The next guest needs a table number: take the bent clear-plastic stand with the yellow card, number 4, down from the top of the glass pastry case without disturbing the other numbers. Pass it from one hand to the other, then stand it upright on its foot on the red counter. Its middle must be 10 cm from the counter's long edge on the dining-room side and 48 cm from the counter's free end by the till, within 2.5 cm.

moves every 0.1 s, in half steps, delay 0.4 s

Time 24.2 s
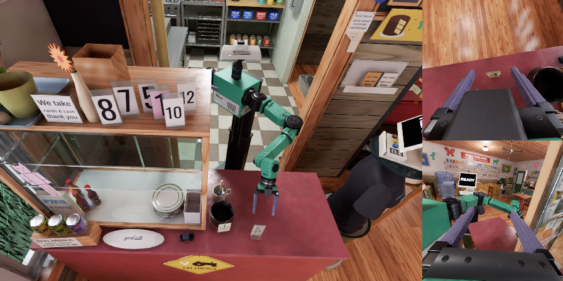C546 R512666496585503447447500415079e460723569 L571748367494582444401500511080e616692463

done
